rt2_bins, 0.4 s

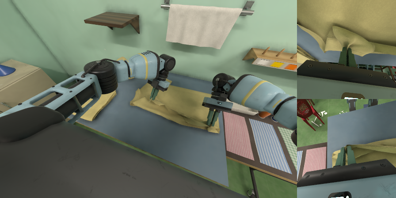R 486 -191 55, -72 -2 -70, -3 100 0, 8. L 541 132 58, -45 16 -88, -34 -94 1, 3. Base. Head 20 52. Camera 180 26 516, 58 21 -78, 35 -94 0

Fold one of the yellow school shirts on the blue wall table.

0 126 127 132 128 128 128 239 120 128 145 128 128 137 250 128 128 128 128 128
